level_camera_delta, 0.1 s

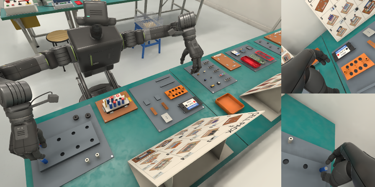R -320 551 201, 0 100 1, 25 1 -97, 11, tips 15 28 124, 15 65 126, 6 44 74, -9 40 66, -21 39 60. L 272 491 631, 0 100 0, -51 0 86, 73, tips 15 -3 124, 24 -91 125, 6 -91 125, -10 -41 66, -21 -39 60. Base. Camera 639, 4 75 66, 100 -5 0

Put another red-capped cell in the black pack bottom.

R489507484499502500499t500500500i500499500m500500499r500500499l500500500 L500500500500500500501t500501500i500500500m500500500r500500499l500500500 B500500500
